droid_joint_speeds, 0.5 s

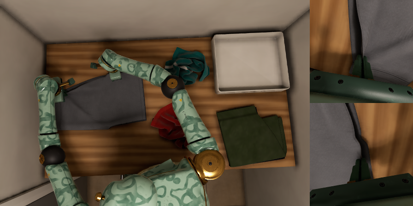R joints 94 11 -93 53 -123 97 -62, 651 -103 835, 0 1 -100, 97 -26 0, 2. L joints 79 10 -50 44 87 -116 135, 683 171 834, 2 -1 -100, -95 31 -2, 3. Torso joints 261. Base. Camera 283 -121 2025, 12 -6 -99, -47 -88 0

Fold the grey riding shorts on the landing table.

[-0.01, -0.06, -0.01, -0.15, 0.01, -0.01, -0.08, 0.96, -0.07, 0.07, -0.01, 0.17, -0.13, 0.23, -0.05, 0.96, 0.000, 0.000, 0.000, 0.000]
